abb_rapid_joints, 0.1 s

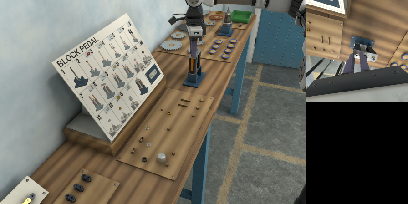R joints 85 96 -87 98 97 -92 -14, 667 -301 145, 0 0 -100, 46 -89 0, 16. Torso joints 688. Camera 354 624 643, 39 -69 -61, -89 -45 -7
MoveAbsJ [84.5,96.5,-87.4,97.9,96.9,-91.6,-13.8], vmax, fine, tool0;
g_MoveTo 16.2;
Set_torso [687.5];

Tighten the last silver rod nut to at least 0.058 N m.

MoveAbsJ [84.4,95.8,-86.7,98.1,95.9,-92.5,-39.9], vmax, fine, tool0;
Set_torso [686.6];
